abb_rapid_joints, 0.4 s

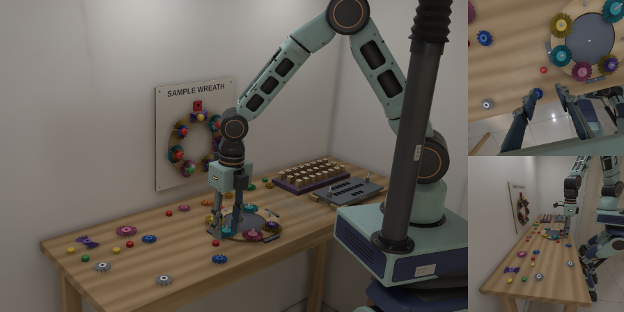R joints -53 30 11 116 -12 34 51, 249 384 854, 4 1 -100, 36 -93 1, 48. Torso joints 328. Base. Camera -856 788 1490, 88 -33 -35, -33 -94 5
MoveAbsJ [-52.5,29.6,10.7,115.6,-12.4,34.5,51.0], vmax, fine, tool0;
g_MoveTo 47.8;
Set_torso [328.1];
Set_base [0.0,0.0,0.0];

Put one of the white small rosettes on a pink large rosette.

MoveAbsJ [-60.9,37.2,11.4,101.4,-11.5,41.8,57.5], vmax, fine, tool0;
